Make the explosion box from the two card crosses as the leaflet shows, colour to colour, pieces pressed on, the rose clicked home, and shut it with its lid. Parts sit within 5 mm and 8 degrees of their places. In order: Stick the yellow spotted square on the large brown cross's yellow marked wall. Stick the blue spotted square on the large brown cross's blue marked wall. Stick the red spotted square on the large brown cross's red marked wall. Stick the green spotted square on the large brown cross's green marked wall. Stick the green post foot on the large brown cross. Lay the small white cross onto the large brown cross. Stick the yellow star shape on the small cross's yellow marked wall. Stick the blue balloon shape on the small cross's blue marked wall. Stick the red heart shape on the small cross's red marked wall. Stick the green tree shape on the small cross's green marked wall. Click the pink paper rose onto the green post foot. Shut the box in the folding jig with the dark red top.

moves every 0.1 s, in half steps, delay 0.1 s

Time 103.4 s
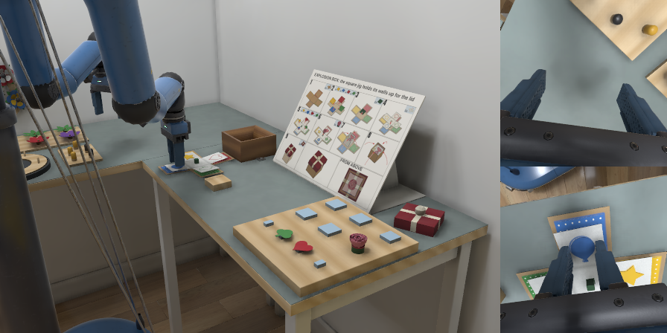C522 R442631582500600500450500587032e437564503 L383606631500600500414500552094e361567557

hold
hold
hold
R500506500
R500516500
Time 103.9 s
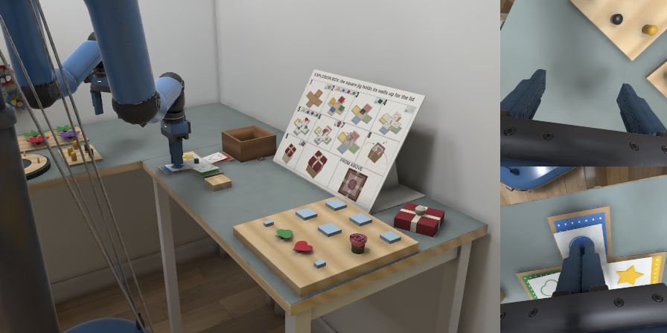C522 R442631582500600500450500587006e437564503 L383606631500600500414500552094e361567557

R500520500
R499516498
R500506500
R500496500
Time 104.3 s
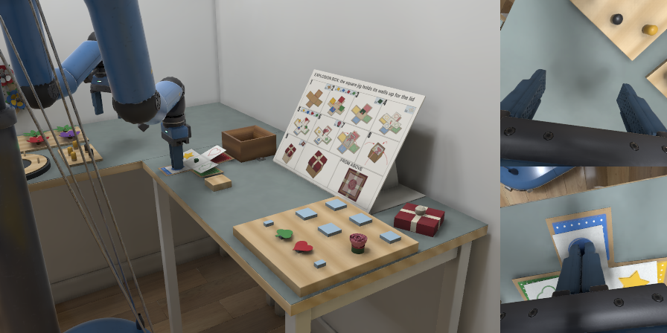C522 R442634582500600500450500587006e437563503 L383606631500600500414500552094e361567557

R500486500
R500478500
R500478500
hold
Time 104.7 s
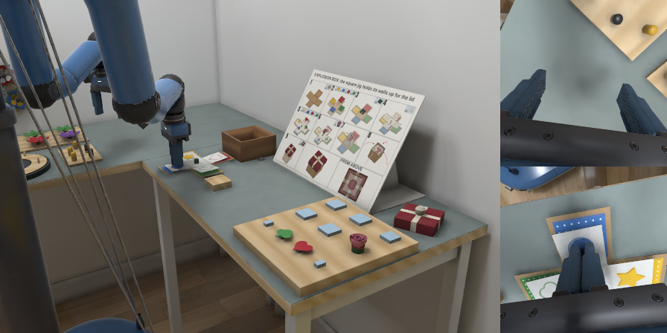C522 R442632582500600500450500587006e437564503 L383606631500600500414500552094e361567557

hold
R499500498
hold
R500486500500500500540
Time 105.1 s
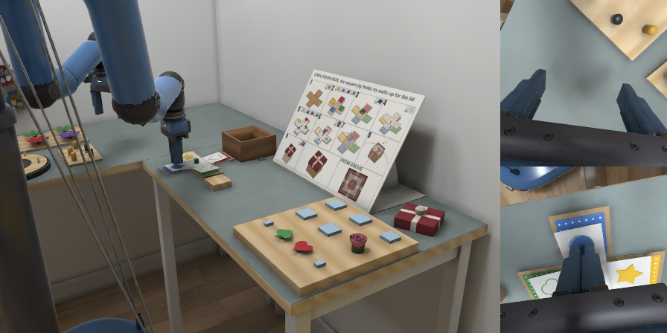C522 R442630582500600500450500587006e437564503 L383606631500600500414500552094e361567557

R500462500500500500540
R511446483500500500540
R530442452500500500539
R546456426
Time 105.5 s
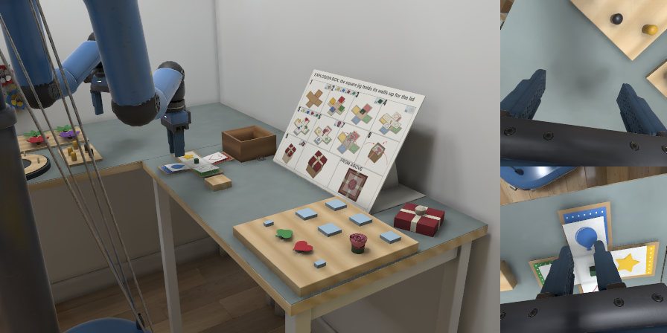C522 R444621579500600500450500587036e437564501 L383606632500600500414500552094e361567557

R555480410
R561496403
R563500402
R561500403
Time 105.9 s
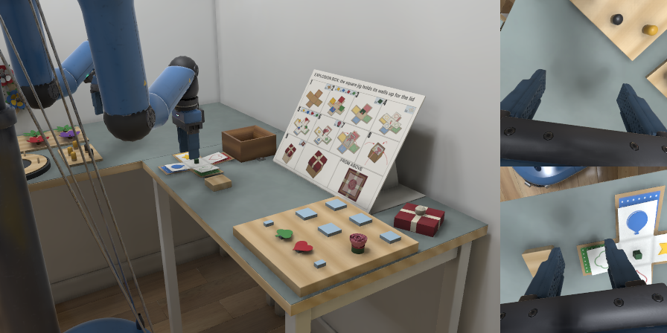C522 R456617559499600501450499587054e437567485 L383606631500600500414500552094e361567557

R561500403499502498500
R562502401
R562502401
R563500402
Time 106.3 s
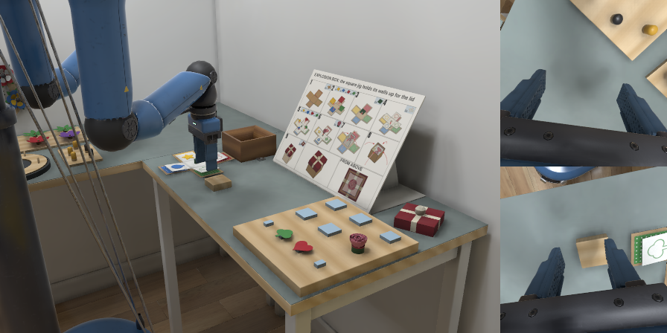C522 R468617541499600501451499587054e431567470 L383606631500600500414500552094e361567557

R563500402
R562502401
R560502401
R560500401
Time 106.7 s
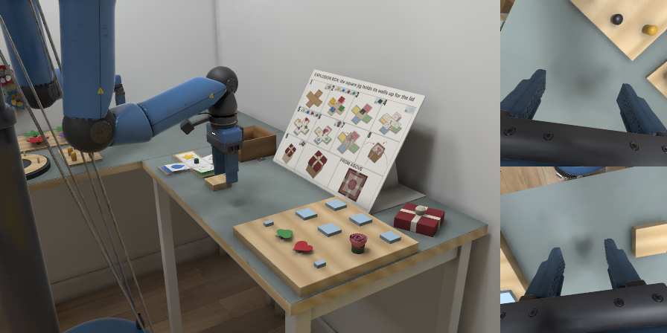C522 R483617517499600501451498587054e423566466 L383606631500600500414500552094e361567557

R563500402497502499500
R569500402
R578502403
R574502403
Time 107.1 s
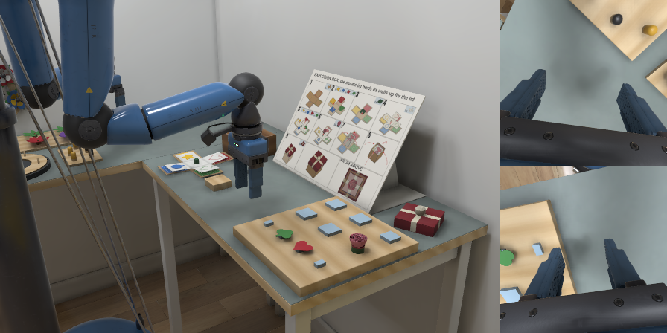C522 R497617495499600501451498587054e420566472 L382606631500600500414500552094e361567557

R558500400
R548500398
R553500400
R557500405497502499500
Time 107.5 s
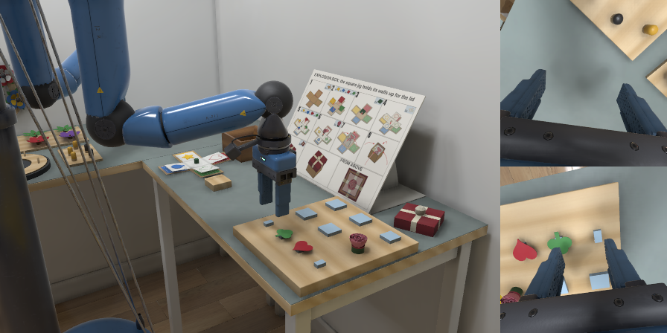C522 R510617474499600501451499587054e430567477 L383606631500600500414500552094e361567557

R555502410
R545508429
R530518456
R515516477
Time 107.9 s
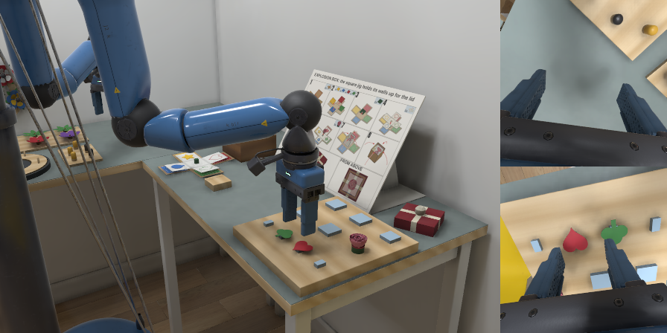C522 R521619457499600501452499588054e443567475 L383606631500600500414500552094e361567557

R503506492
hold
R500500500
hold
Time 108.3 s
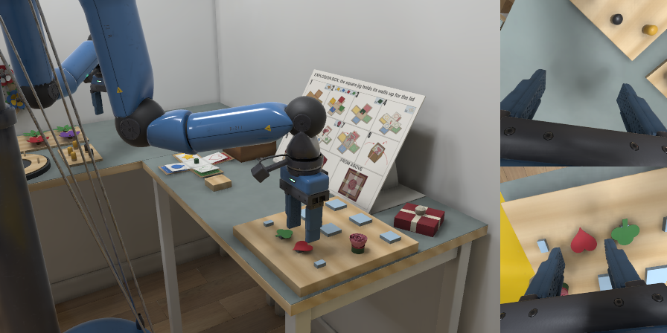C522 R522620455500600500452500588054e445567475 L383606631500600500414500552094e361567557

hold
hold
R499500498
hold
hold
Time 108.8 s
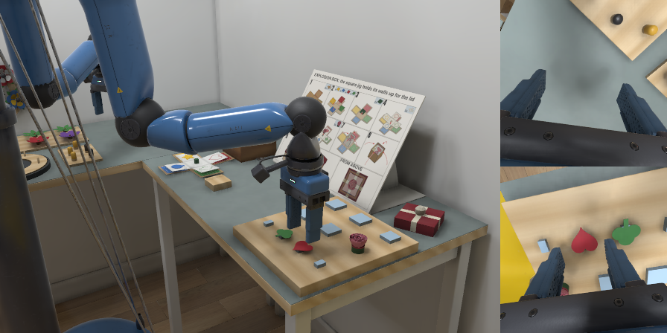C522 R522620455500600500452500588054e445567475 L383606631500600500414500552094e361567557

hold
R500520500500500500493
R498538501
R498536501
R500526500
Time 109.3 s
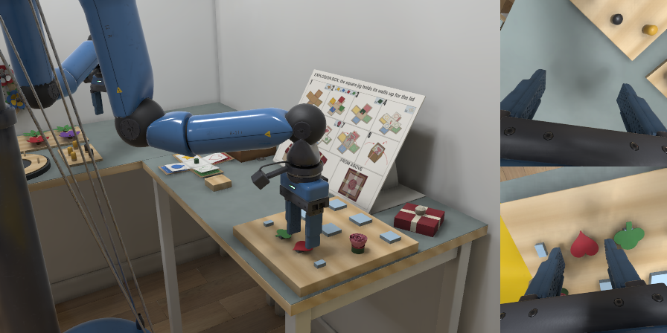C522 R522624455500600500452500588054e444567475 L383606631500600500414500552094e361567557

R500514500
R500504500
hold
hold
hold
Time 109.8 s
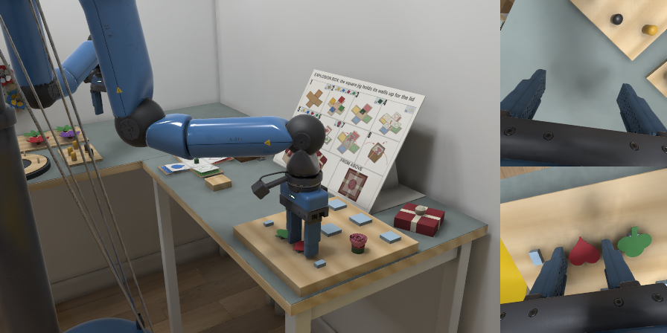C522 R522628455500600500452500588047e444567475 L383606631500600500414500552094e361567557

hold
R500500500500500500497
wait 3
R500498500500500500497
hold
R500500500500500500497
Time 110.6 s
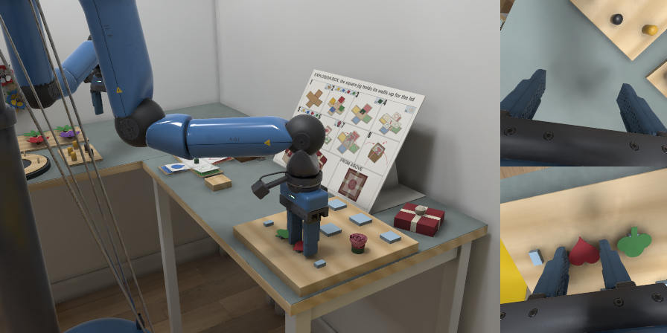C522 R522628455500600500452500588041e444567475 L383606631500600500414500552094e361567557

hold
R500500500500500500497
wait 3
R498474501
R495450508
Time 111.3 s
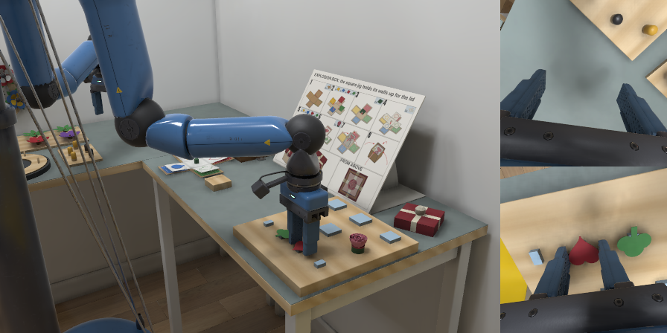C522 R522628455500600500452500588039e444567475 L383606631500600500414500552094e361567557

R484446543
R471460580
R464476600500498500500
R460492608
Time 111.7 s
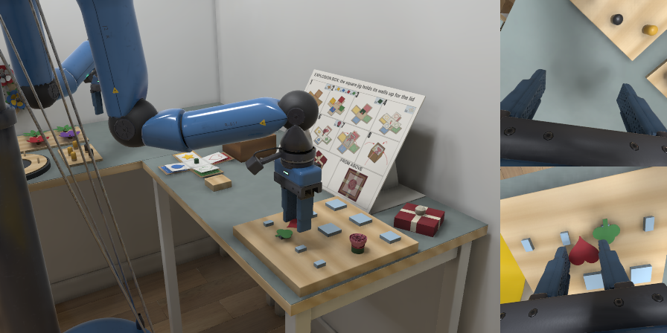C522 R519619461500600500452500588039e440567476 L383606631500600500414500552094e361567557

R459500610
R459502610
R459502610
R459502610
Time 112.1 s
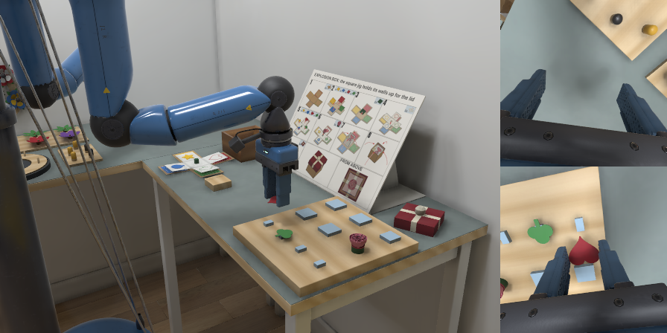C522 R510617488500600499451501587039e431567476 L383606631500600500414500552094e361567557

R460500612
R460500612
R459500610
R461500610
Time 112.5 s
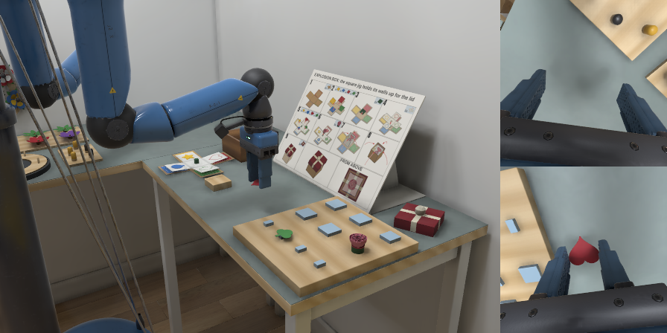C522 R501617512500600499451501587039e431567475 L383606631500600500414500552094e361567557

R462500611503498501500
R459500610
R459500610
R460500612
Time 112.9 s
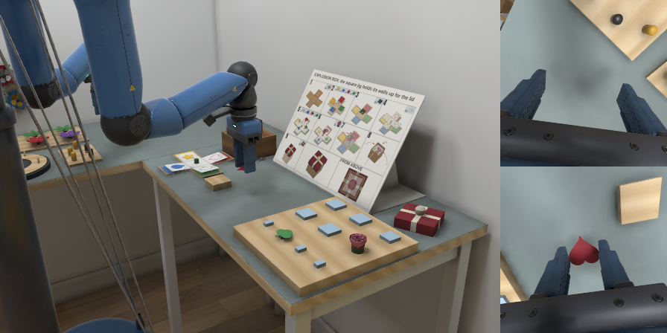C522 R492617536500600499450501587039e437567479 L383606631500600500414500552094e361567557

R460500612
R460500612
R460500612
R460498612
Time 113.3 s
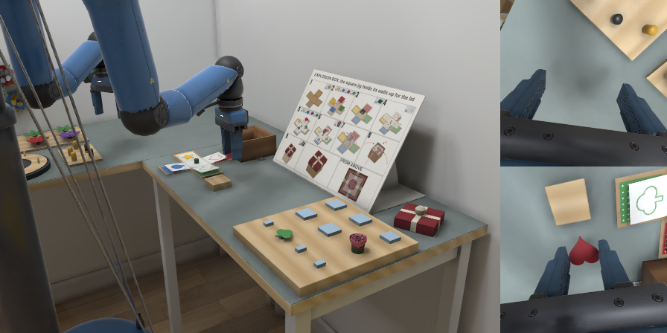C522 R483617561500600499450501587039e444566492 L383606631500600500414500552094e361567557

R459498610
R459500610
R461506603
R467514590502498499500
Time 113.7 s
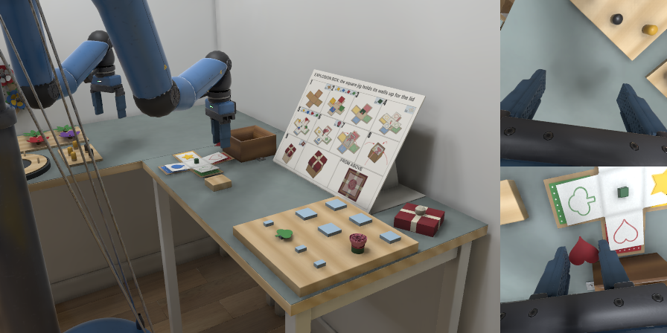C522 R475617585500600499451501587039e447560510 L383606631500600500414500552094e361567557

R479524557
R491530525
R498520505
R500506500
